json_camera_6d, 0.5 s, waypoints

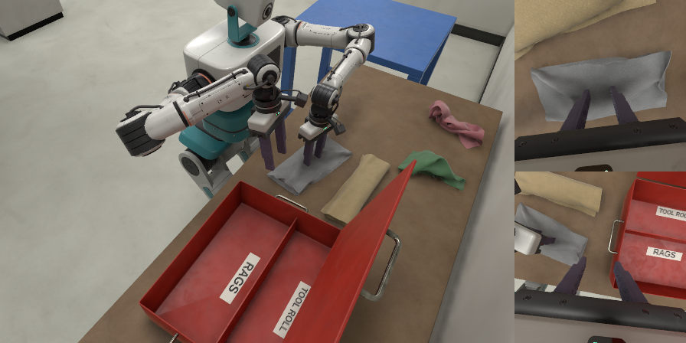R 51 -39 954, 14 71 69, -49 66 -57, 60. L 187 -46 1186, -1 65 76, -75 50 -43, 44. Base. Camera 904, 1 -65 -76
{"right": {"position": [0.051, -0.039, 0.954], "rotation": [0.857, 0.261, -0.444, -0.494, 0.659, -0.567], "gripper": 0.060}, "left": {"position": [0.187, -0.046, 1.186], "rotation": [0.666, 0.570, -0.481, -0.746, 0.504, -0.434], "gripper": 0.044}, "base": [0.000, 0.000, 0.000]}

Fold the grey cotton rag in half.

{"right": {"position": [0.051, -0.039, 0.954], "rotation": [0.857, 0.260, -0.444, -0.494, 0.659, -0.567], "gripper": 0.060}, "left": {"position": [0.188, -0.034, 1.200], "rotation": [0.667, 0.568, -0.482, -0.745, 0.504, -0.436], "gripper": 0.044}, "base": [0.000, 0.000, 0.000]}
